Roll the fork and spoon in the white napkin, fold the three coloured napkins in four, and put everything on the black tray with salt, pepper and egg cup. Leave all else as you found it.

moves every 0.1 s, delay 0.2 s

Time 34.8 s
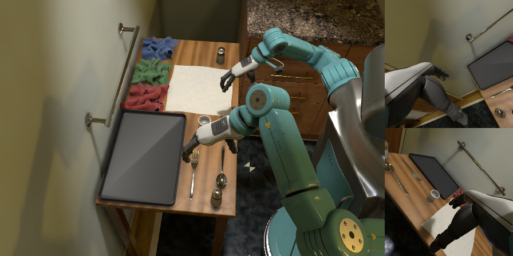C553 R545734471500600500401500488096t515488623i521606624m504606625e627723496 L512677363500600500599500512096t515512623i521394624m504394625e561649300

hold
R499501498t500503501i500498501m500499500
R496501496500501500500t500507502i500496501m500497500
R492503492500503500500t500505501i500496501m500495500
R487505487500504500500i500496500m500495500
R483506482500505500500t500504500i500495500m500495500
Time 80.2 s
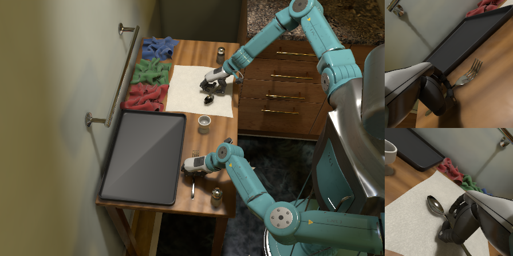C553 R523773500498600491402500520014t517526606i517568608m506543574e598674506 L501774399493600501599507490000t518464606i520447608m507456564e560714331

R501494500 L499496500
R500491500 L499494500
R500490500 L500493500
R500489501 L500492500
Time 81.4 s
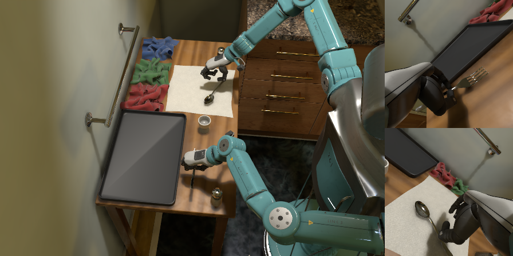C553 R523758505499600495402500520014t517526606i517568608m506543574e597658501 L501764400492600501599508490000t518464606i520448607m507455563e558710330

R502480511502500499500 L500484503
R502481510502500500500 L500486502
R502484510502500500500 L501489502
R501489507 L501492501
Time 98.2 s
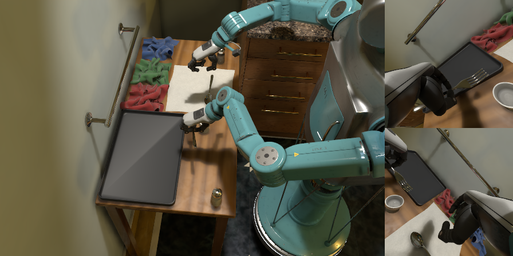C553 R510729492500600500400500493014t517526606i517568608m506543574e591693536 L499747432493600500600507507000t518464606i519448608m507455563e550689361

B515437472
B515440472
B514444474
B512451478
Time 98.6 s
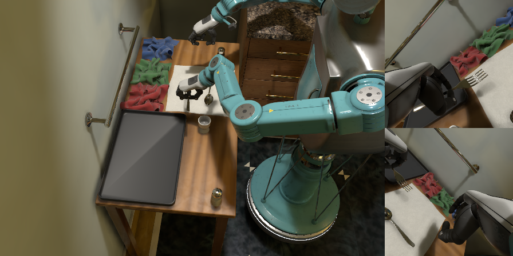C553 R511730531500600500400500501014t517526606i517568608m506543574e595693567 L495747472493600500600507499000t518464606i519448608m507455563e540689396

B510459482
B508469486
B506480490
B503491495
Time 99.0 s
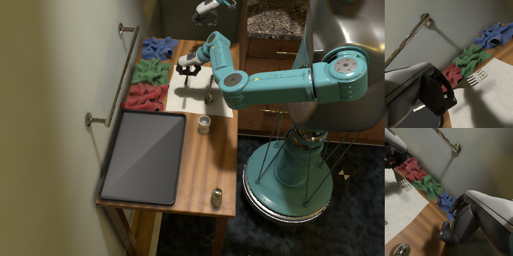C553 R514730559500600500400500508014t517526606i517568608m506543574e601693592 L495747502493600500599507492000t518464606i519448608m507455563e534689425

hold
hold
hold
hold
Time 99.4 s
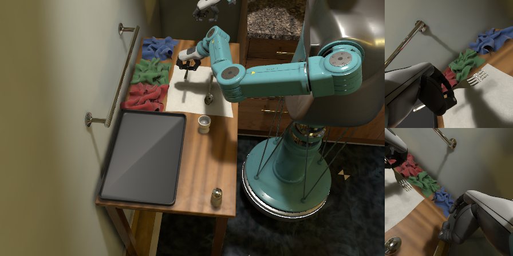C553 R515729564500600500400500509014t517526606i517568608m506543574e603693598 L495747507493600500599507491000t518464606i519448608m507455563e532689432

hold
hold
L503502499501500500500
L506504499503500499500
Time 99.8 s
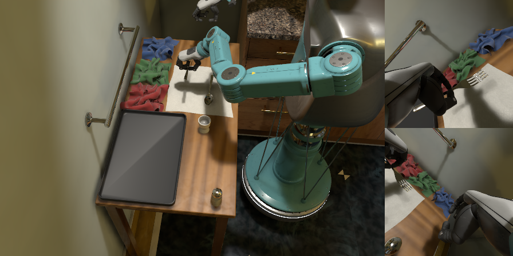C553 R515729564500600500400500509014t517526606i517568608m506543574e602693598 L495747507493600501599507491000t518464606i519448608m507455563e533689432

L510507498505501498500
L514510498506501498500
L517512497507501498500
L519513498508501497500
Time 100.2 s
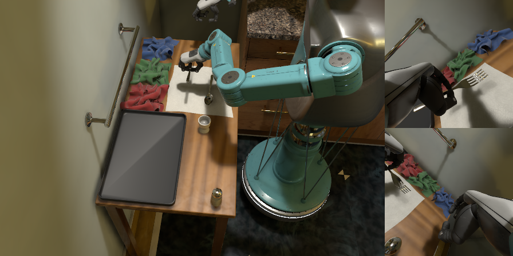C553 R515729564500600500400500509014t517526606i517568608m506543574e602693598 L498749507495600506599506490000t518464606i519448608m507455563e533690430

L519513497508501497500
L519513497508501497500
L518513497508501497500e504510485
L517513497508501497500
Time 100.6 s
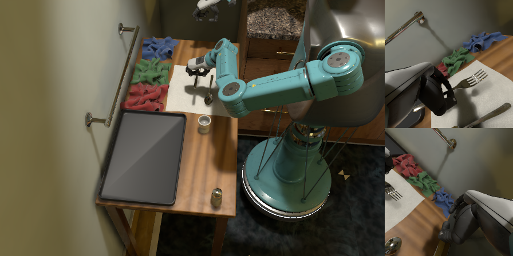C553 R515729564500600500400500509014t517526606i517568608m506543574e602693598 L507755506499598518599503489000t518464606i519448608m507455563e535697422

L517513498507501497500
L514513498505501498500
L510514498503501499500
L506514499
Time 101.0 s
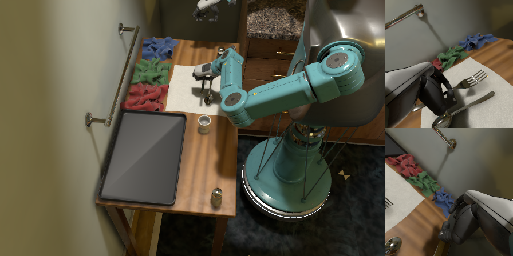C553 R515729564500600500400500509014t517526606i517568608m506543574e602693598 L513760505503596527599500488000t518464606i519448608m507455563e536700417

L504514499501500500500
L504512500
L503512500
L502510500
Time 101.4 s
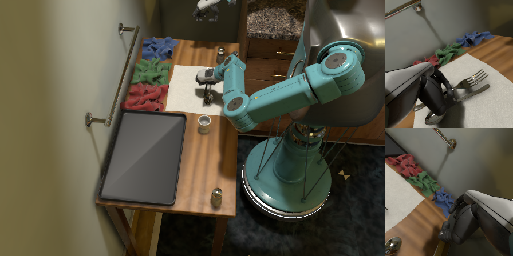C553 R515729564500600500400500509014t517526606i517568608m506543574e602693598 L516766505503596529599500488000t518464606i519448608m507455563e539704416

L501509500
L500507500e500500502
L500506500
L500505500
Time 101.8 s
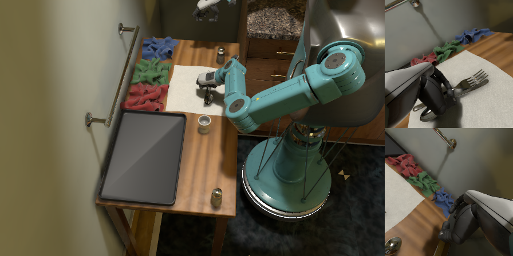C553 R515729564500600500400500509014t517526606i517568608m506543574e602693598 L516770505503596529599500488000t518464606i519448608m507455563e541707416

L500504500
L500502500
hold
hold
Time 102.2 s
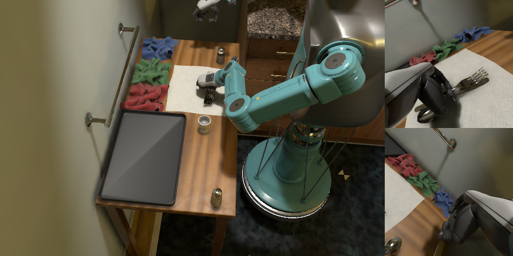C553 R515729564500600500400500509014t517526606i517568608m506543574e602693598 L516772505503596529599500488000t518464606i519448608m507455563e541707417

hold
Lt500497498i500501499
Lt500500499i500501500
Lt500501500i500499500
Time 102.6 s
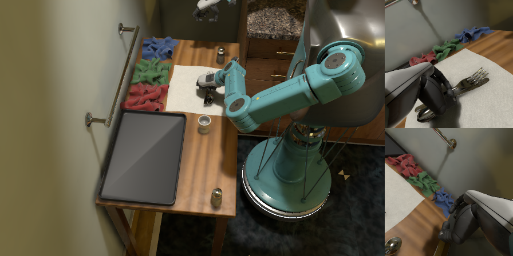C553 R515729564500600500400500509014t517526606i517568608m506543574e602693598 L516772505503596529599500488000t518464606i519447608m507455563e541707417

Lt500502500i500498500
Lt500503500i500497500
Lt500503500i500497500
Lt500507501i499491500m500501505
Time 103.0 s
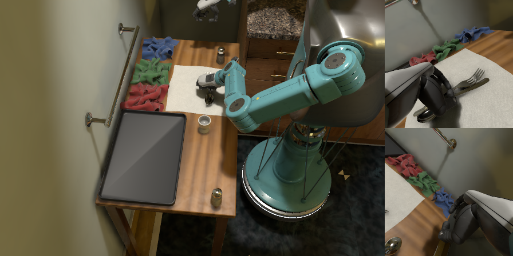C553 R515729564500600500400500509014t517526606i517568608m506543574e602693598 L516772505503596529599500488000t518465606i519446608m507455563e541707417

Lt500504500m500501506
Lt500502500m500499507
Lt500499500m500500506
Lm500500505
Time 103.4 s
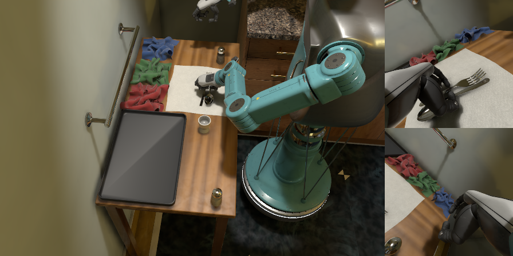C553 R515729564500600500400500509014t517526606i517568608m506543574e602693598 L516772505503596529599500488009t518471606i518438608m507457568e541707417

hold
Lm500500502
hold
hold
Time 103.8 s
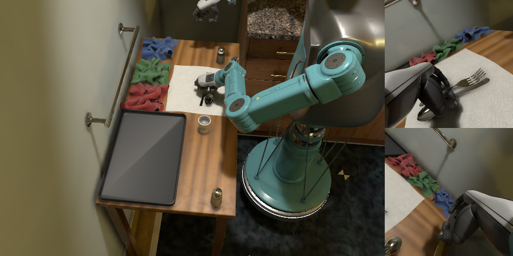C553 R515729564500600500400500509014t517526606i517568608m506543574e602693598 L516772505503596529599500488008t518470607i518437608m507456573e541707417

R501501498 L500499500
R502501496 L500497499
R504502492 L500493499
R505503489 L500491499
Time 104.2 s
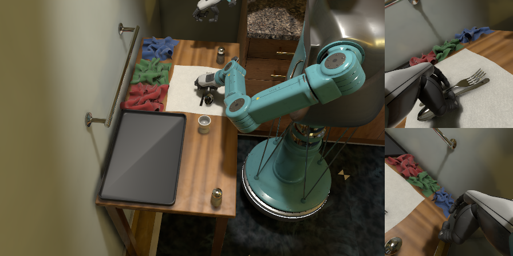C553 R515730563500600500400500509014t517526606i517568608m506543574e602693598 L516771505503596529599500488008t518470607i518436608m507456574e541707417

R506504486 L500489499
R506505485 L500489498499500500500
R507507484500501500500 L501489495498500500500
R508509482 L503488492497500500500
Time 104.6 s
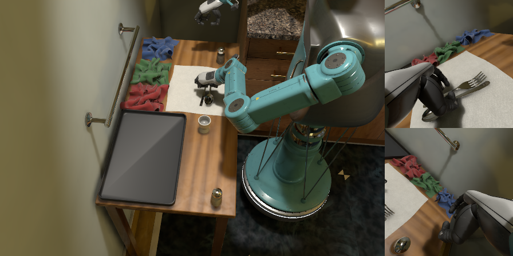C553 R517731559500600500400500509014t517526606i517568608m506543574e602694597 L516768504503596529599500488008t518470607i518436608m507456574e540706416

R509511479 L505488487495500500500
R510513476 L507488482493499501500e493490493
R511515474 L508488479491499501500e493490493
R510515475 L508487479491499501500e495491494
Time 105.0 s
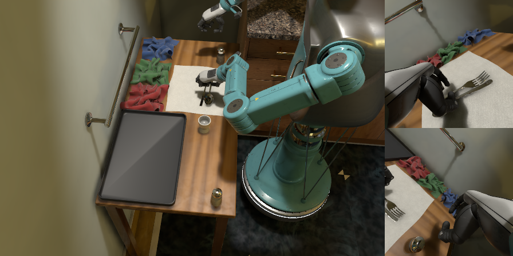C553 R521735551500600500400500510014t517526606i517568608m506543574e602698595 L518763500503597524599500488008t518470607i518436608m507456574e538704413

R511516475 L509488479491499500500e496492494
R511516474 L509488479491499501500
R510515475 L508489480491499501500
R509513477 L507490481491500500500
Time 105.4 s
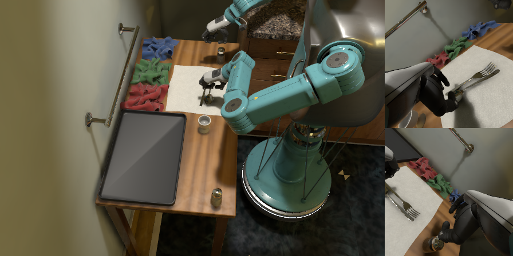C553 R525741540500600500400500510014t517526606i517568608m506543574e601704590 L521758490501599512599500490008t518470607i518436608m507456574e536700410

R507510483 L505492486493500500500
R505507488 L504494491496500500500
R502504494 L502497495498500500500
hold
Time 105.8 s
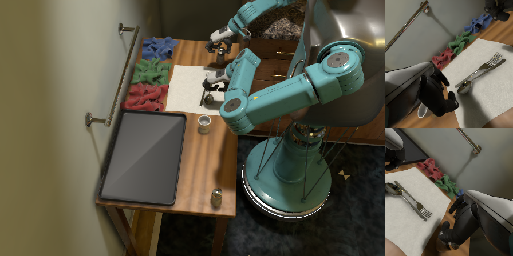C553 R529746532500600500400500510014t517526606i517568608m506543574e601710585 L524754483500600501600500490008t518470607i518436608m507456574e535697408

hold
R500500501
hold
Lt500501501i499499502m500500501
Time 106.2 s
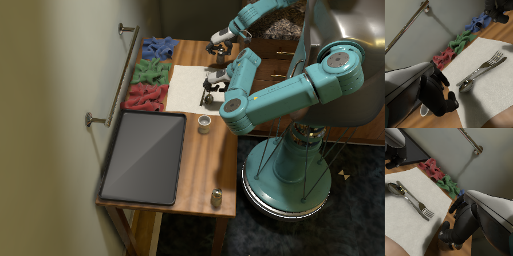C553 R529747531500600500400500510014t517526606i517568608m506543574e601711584 L524753482500600500599500490008t518470607i518436608m507456574e535697408

Lt500506508i499490511m499499512
Lt501520517i500475517m498489533
Lt500534516i502465513m497459547
Lt500532509i504470504m498445538
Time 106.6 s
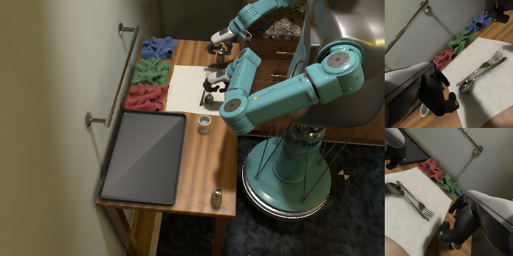C553 R529747531500600500400500510014t517526606i517568608m506543574e601711584 L524753482500600500599500490015t518473611i517430616m506457581e535697408

Lt498523500i504483499
Lt497511498m501475502
Lm501487499
hold
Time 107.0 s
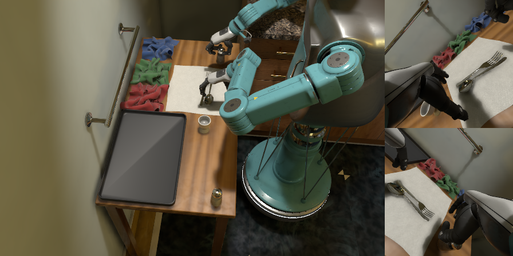C553 R529747531500600500400500510014t517526606i517568608m506543574e601711584 L524753482500600500599500490094t517509624i521395624m504404626e535697408

hold
hold
hold
Rt500499503i499502503m500500502
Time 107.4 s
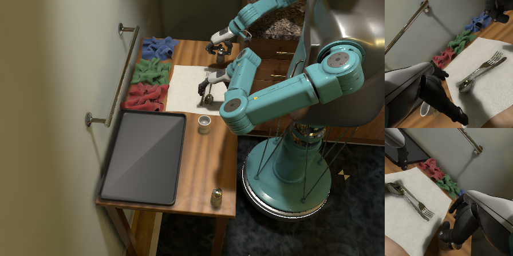C553 R529747531500600500400500510014t517526606i517568608m506543574e601711584 L524753482500600500599500490096t515512623i521394624m504394625e535697408

Rt501492511i499511512m499501515
Rt501479517i501526517m498518538
Rt500468514i503532512m498550547
Rt498471506i504522504m499559534
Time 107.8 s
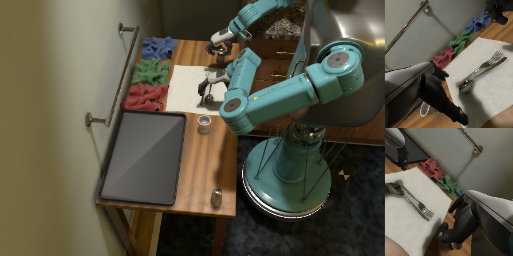C553 R529747531500600500400500510022t518522613i516575617m506543583e601711584 L524753482500600500599500490096t515512623i521394624m504394625e535697408

Rt498481501i504509500m500539515
Rt498492499i502505499m500520501
Rt499497499m500509499
hold
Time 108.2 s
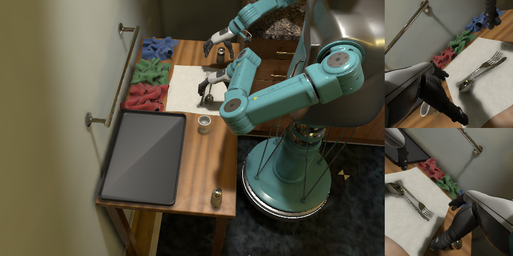C553 R529747531500600500400500510096t516490623i521603625m504599626e601711584 L524753482500600500599500490096t515512623i521394624m504394625e535697408

Rt500499500
hold
hold
hold
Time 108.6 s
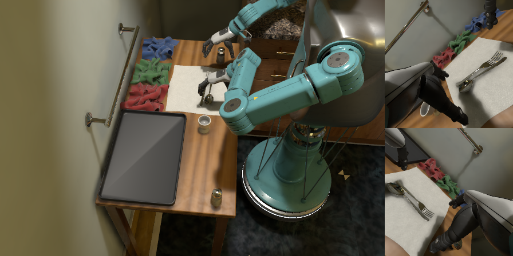C553 R529747531500600500400500510096t515488623i521605625m504606625e601711584 L524753482500600500599500490096t515512623i521394624m504394625e535697408

hold
hold
hold
hold
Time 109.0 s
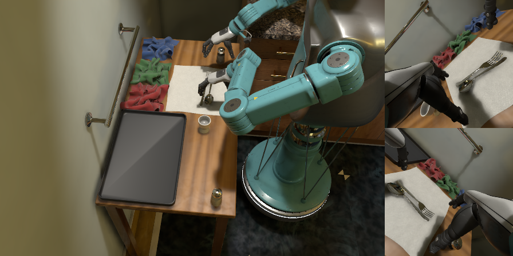C553 R529747531500600500400500510096t515488623i521605625m504606625e601711584 L524753482500600500599500490096t515512623i521394624m504394625e535697408

hold
hold
hold
hold
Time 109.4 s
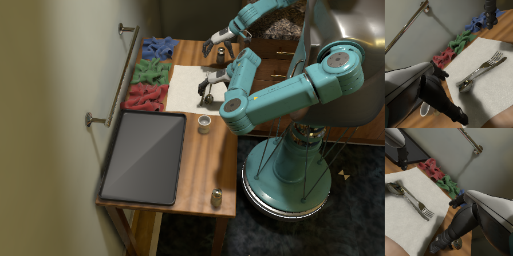C553 R529747531500600500400500510096t515488623i521605625m504606625e601711584 L524753482500600500599500490096t515512623i521394624m504394625e535697408

hold
hold
hold
hold
